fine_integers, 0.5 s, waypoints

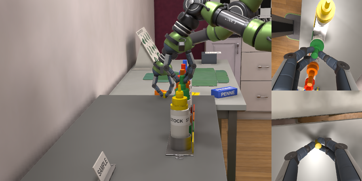R 542 -501 23, -5 0 -100, -100 -1 5, 5, tips 0 -11 145, 12 10 146, -12 11 146. L 445 7 202, -7 -1 -100, 99 10 -7, 5, tips 0 12 144, 12 -15 147, -12 -6 145. Base. Camera 394 1327 483, 15 -96 -23, -99 -14 -3
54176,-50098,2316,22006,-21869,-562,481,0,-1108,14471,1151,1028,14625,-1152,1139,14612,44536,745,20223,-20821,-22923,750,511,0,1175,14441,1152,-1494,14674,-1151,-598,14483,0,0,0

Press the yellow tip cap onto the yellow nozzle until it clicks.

54169,-50096,2314,22006,-21870,-563,0,0,14,14022,1152,30,14235,-1152,200,14237,44324,787,21433,-20826,-22925,762,3583,0,2327,14492,1152,-2902,14615,-1151,-3145,14634,-10,17,1
